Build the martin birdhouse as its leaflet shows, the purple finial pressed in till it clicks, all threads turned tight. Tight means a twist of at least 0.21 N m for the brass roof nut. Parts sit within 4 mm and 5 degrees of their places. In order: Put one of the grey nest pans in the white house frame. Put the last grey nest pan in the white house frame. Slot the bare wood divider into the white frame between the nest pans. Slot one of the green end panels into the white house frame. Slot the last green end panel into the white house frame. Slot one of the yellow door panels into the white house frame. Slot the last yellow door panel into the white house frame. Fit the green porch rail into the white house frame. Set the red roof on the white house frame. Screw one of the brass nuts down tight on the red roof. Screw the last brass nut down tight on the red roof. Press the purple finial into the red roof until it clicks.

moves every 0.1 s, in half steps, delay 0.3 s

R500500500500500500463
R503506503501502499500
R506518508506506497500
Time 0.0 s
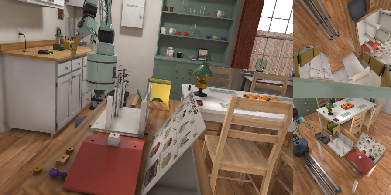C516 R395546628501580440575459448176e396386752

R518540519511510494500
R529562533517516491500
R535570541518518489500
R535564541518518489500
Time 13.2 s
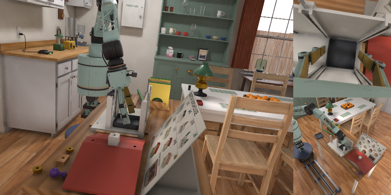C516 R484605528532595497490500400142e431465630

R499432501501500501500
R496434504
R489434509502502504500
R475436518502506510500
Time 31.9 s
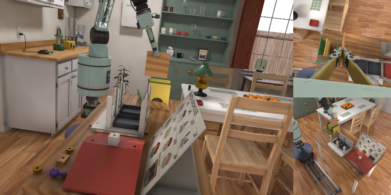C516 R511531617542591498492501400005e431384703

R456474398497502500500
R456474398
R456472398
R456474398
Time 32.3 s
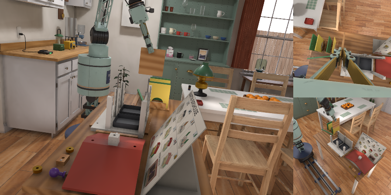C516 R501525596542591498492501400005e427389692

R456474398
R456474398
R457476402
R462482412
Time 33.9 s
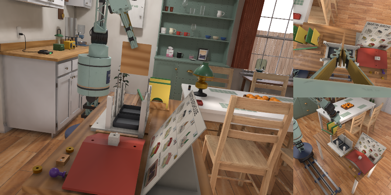C516 R480517549542591496491500400005e419410663

R500574500
R500572500
R500558500
R499544501
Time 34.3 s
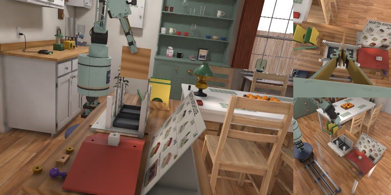C516 R480525549542591497491500400005e419412661

R500536500
R500534500
R500538500
R500552500
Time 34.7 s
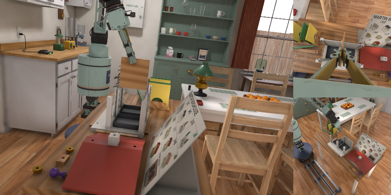C516 R480538549542591496491500400005e420416658

R500568500
R500584500
R499592501
R500590500
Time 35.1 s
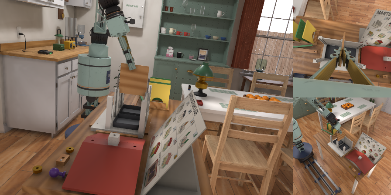C516 R480546549542591497491500400005e421419655

R500586500
R500574500
R499560501
R497542500
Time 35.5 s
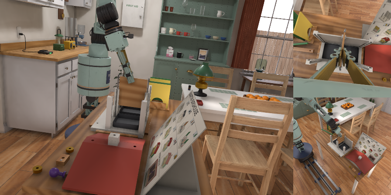C516 R480564549542591497491500400005e422426650

R500530500
R500516500
hold
hold
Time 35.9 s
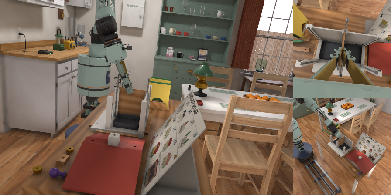C516 R480578549542591496491500400005e423432645

hold
R500502500500500500514
hold
hold
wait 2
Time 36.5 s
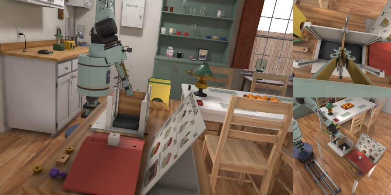C516 R480579549542591496491500400005e423433645

hold
hold
hold
R499480501
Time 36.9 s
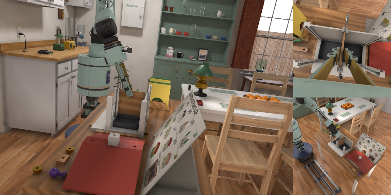C516 R480580549542591496491500400020e423433645

R497458500
R494426500
R497414506
R508424532
R523450563
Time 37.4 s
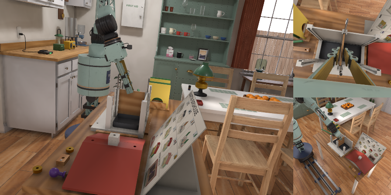C516 R479574549542591496491500400020e422431646

R537480586
R542494599
R543502606
R545504607
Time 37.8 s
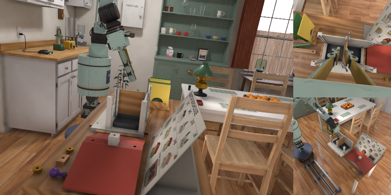C516 R482560557542590495491499400020e422420655

R543502606
R543502606
R543502606
R543504606
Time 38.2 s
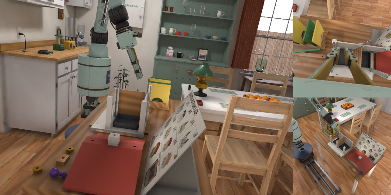C516 R491561579542590494490498400020e427409667

R543502603
R543502606
R543502606
R542504602
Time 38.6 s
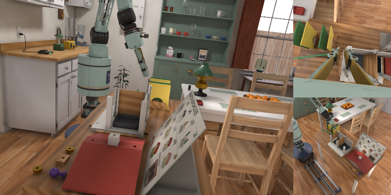C516 R500561601542591494490498400020e432400679

R540512586
R536520564
R529528536
R520528516
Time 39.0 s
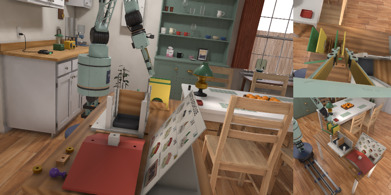C516 R509562622542591494490498401020e438394690

R510520501
hold
hold
hold
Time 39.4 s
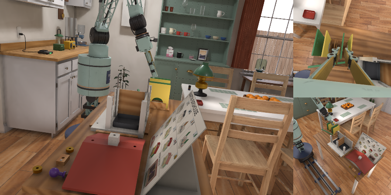C516 R514567629542591495491499400020e443394692

hold
R508516500
R517534499
R524552498
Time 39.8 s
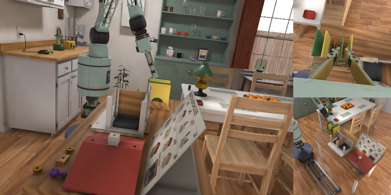C516 R515568629542591496491500400020e444395691

R524552498500500500500
R520546499
R516534501
R508518500
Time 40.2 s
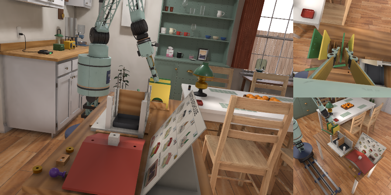C516 R518575628542591497491500400020e447399688

hold
hold
R499498499500500500480
hold
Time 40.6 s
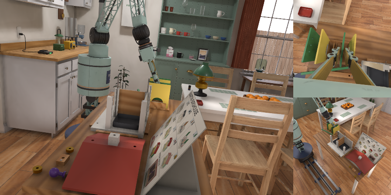C516 R521581628542591497491500400020e452404684

R500500500
hold
hold
hold
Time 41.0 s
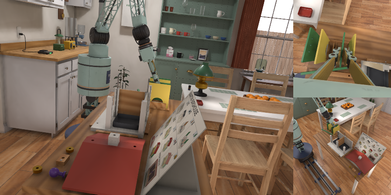C516 R521581628542591497491500400006e452404684

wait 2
R500480500
R500456500
R499424501
R500404500
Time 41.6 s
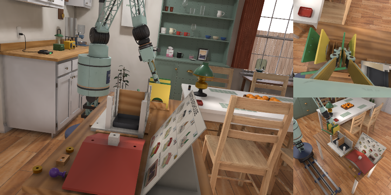C516 R521581628542591497491500400005e452404684

R500390500
R500386500
R501384499
R501382499
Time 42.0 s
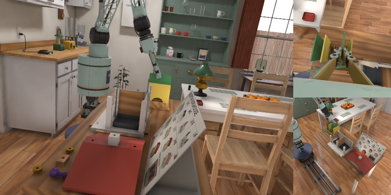C516 R521565628542591496491500400005e447397691

R500384497
R500386494
R495388482
R489396465
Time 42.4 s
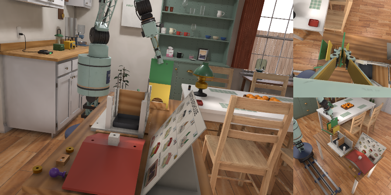C516 R521541628542591496491500400005e439386704

R478414438
R472436416
R466464399
R464486389
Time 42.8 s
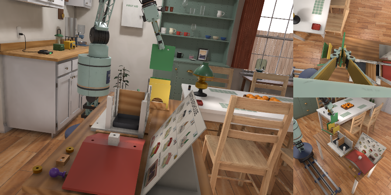C516 R519518623541591496491500400005e432380712

R462500388
R461504390
R461502390
R461502390
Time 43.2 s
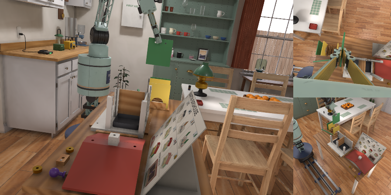C516 R511511603541591498492502400005e430384703

R461504390
R461504390
R462504388
R461504390
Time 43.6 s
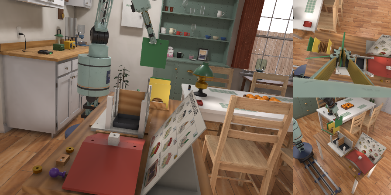C516 R503511580541591498492502400005e428393687

R462510391
R462516391
R464526389
R464532392
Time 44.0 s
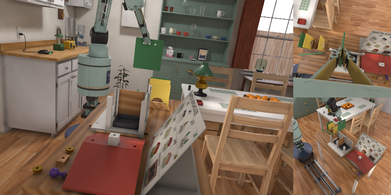C516 R495511558541591498492502400005e426405671

R464540395
R466544399
R467548403
R470546409
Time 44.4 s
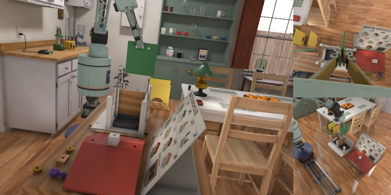C516 R486516536541591498492502400005e424422653

R473548420
R479550431
R489548454
R495542476
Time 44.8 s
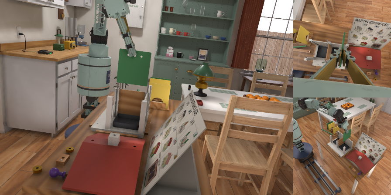C516 R479525517541591498491501400005e421446636

R498528493
R500512497
hold
hold
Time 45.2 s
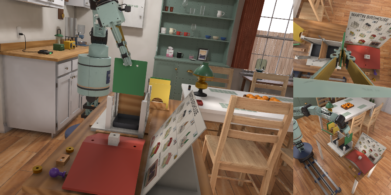C516 R476534509542591497491501400005e420465627

hold
hold
R500512500
R500524500
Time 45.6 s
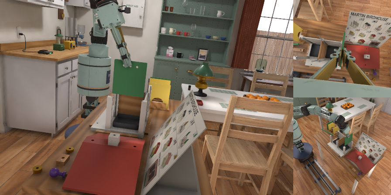C516 R476535509542591497491500400005e420463628

R500532500
R500530500
R500532500
R500540500
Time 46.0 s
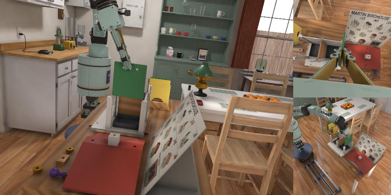C516 R477538509542591497491501400005e420464628

R500556500
R500574500
R500586500
R500586500
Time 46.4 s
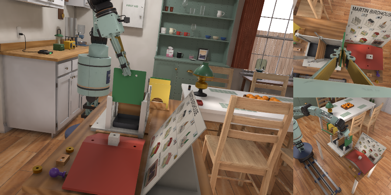C516 R476546509542591497491501400005e420464628

R500584500
R500582500
R500570500
R499552501
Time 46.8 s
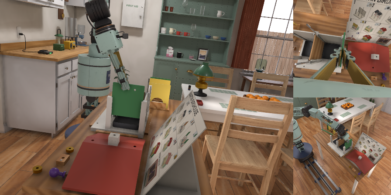C516 R476563509542591497491501400005e420467626

R500536500
R500528500
R500516500
hold
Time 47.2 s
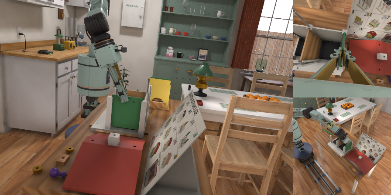C516 R476577509542591497491501400005e420472624

hold
R500502500500500500514
hold
hold
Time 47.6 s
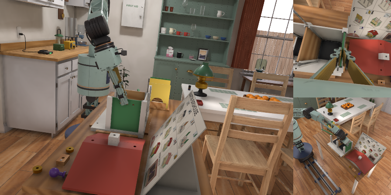C516 R476579509542591497491500400005e420473624

hold
hold
hold
hold
hold
